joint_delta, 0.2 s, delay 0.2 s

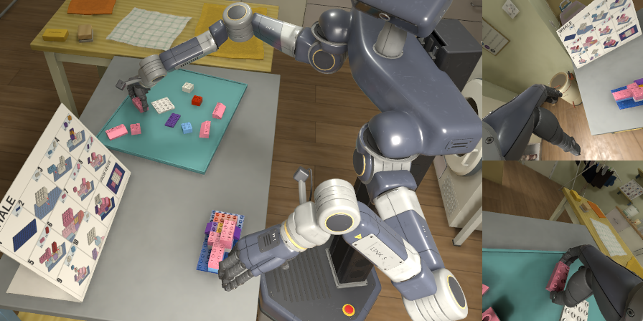R joints 35 86 -111 50 61 -66 90, 656 -405 30, 0 0 -100, 48 -88 0, 58, tips 15 11 124, 24 84 125, 6 84 125, -10 40 63, -21 39 56. L joints 89 81 -48 108 84 -97 13, 391 404 281, 0 0 -100, -100 0 0, 96, tips 15 12 123, 21 -106 124, 4 -106 125, -13 -107 122, -28 -104 102. Torso joints 548. Base. Camera 508 794 1034, -13 -66 -74, -99 13 5

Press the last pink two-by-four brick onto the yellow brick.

R526552506563530488477485t502528495i499485498m500486497r500500496l500501496 L499504503498503498501500 T498 B500500500
